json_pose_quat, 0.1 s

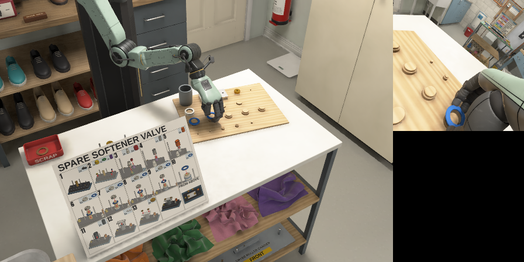R 305 592 39, 0 0 -100, 70 71 0, 35, tips 20 30 148, 31 85 150, 8 84 149, -13 49 75. Base. Camera 1536 791 1042, -73 -16 -66, -20 98 -1
{"arm": {"position": [0.305, 0.592, 0.039], "rotation": [0.000, 0.380, 0.925, 0.000], "gripper": 0.035, "thumb": [0.020, 0.030, 0.148], "index": [0.031, 0.085, 0.150], "middle": [0.008, 0.084, 0.149], "ring": [-0.013, 0.049, 0.075]}, "base": [0.000, 0.000, 0.000]}

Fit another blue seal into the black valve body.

{"arm": {"position": [0.324, 0.576, 0.065], "rotation": [0.001, 0.380, 0.925, -0.001], "gripper": 0.020, "thumb": [0.022, 0.053, 0.142], "index": [0.030, 0.073, 0.147], "middle": [0.008, 0.073, 0.146], "ring": [-0.013, 0.048, 0.073]}}
